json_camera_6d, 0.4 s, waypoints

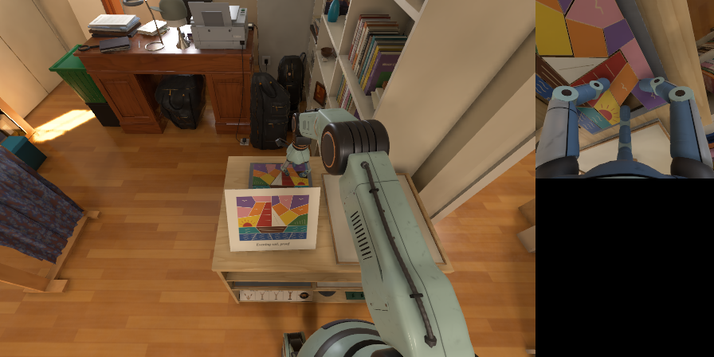R 114 -34 965, -4 60 80, 89 -35 30, 49, tips 0 -33 147, 28 16 147, -28 17 147. Base. Camera 798, 0 -60 -80
{"arm": {"position": [0.114, -0.034, 0.965], "rotation": [-0.456, -0.724, 0.517, 0.889, -0.346, 0.299], "gripper": 0.049, "thumb": [0.000, -0.033, 0.147], "index": [0.028, 0.016, 0.147], "middle": [-0.028, 0.017, 0.147]}, "base": [0.000, 0.000, 0.000]}

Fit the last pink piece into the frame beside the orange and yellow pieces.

{"arm": {"position": [0.129, -0.037, 0.944], "rotation": [-0.384, -0.745, 0.546, 0.923, -0.288, 0.255], "gripper": 0.041, "thumb": [0.000, -0.029, 0.146], "index": [0.025, 0.014, 0.146], "middle": [-0.025, 0.015, 0.146]}, "base": [0.000, 0.000, 0.000]}
